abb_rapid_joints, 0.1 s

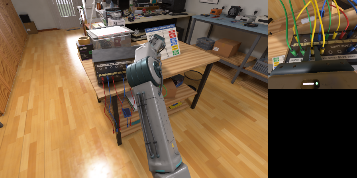R joints -12 47 -47 63 52 57 -41, 785 -110 879, 52 4 -86, -8 100 0, 13. Torso joints 293. Base. Head -11 39. Camera 6 134 1316, 76 -15 -63, -19 -98 0
MoveAbsJ [-11.8,46.9,-46.7,62.7,52.1,57.3,-40.5], vmax, fine, tool0;
g_MoveTo 12.6;
Set_torso [292.7];
Set_base [0.0,0.0,0.0];
Set_head [-10.9,39.0];

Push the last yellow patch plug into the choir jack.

MoveAbsJ [-11.0,48.1,-46.2,60.6,52.9,56.7,-40.1], vmax, fine, tool0;
g_MoveTo 0.0;
Set_base [0.2,0.0,0.0];
